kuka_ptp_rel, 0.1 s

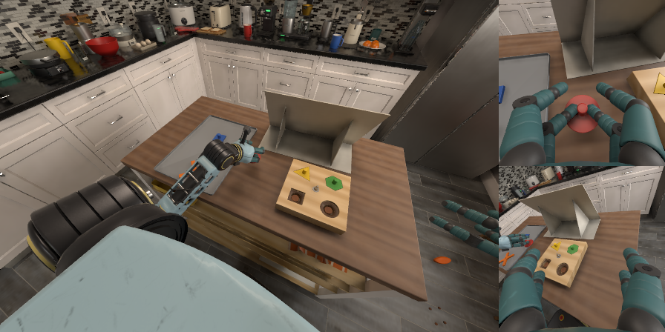R joints -15 60 26 133 -91 55 -87, 464 -239 1113, 64 60 -47, 53 -80 -29, 112, tips 19 -66 131, 19 66 131, -19 66 131, -19 -66 131. L joints -12 24 4 131 15 -64 104, 503 294 961, 81 0 -59, 0 -100 -1, 38, tips 19 27 131, 19 -27 131, -19 -13 132, -19 14 131. Torso joints 738. Base. Head 35 51. Camera 114 43 1432, 51 36 -78, 57 -82 0

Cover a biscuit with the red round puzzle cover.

L: PTP_REL {A1 1.08, A2 -0.43, A3 -2.86, A4 0.60, A5 -0.41, A6 -0.67, A7 -0.68}
L: GRIP(37.7)
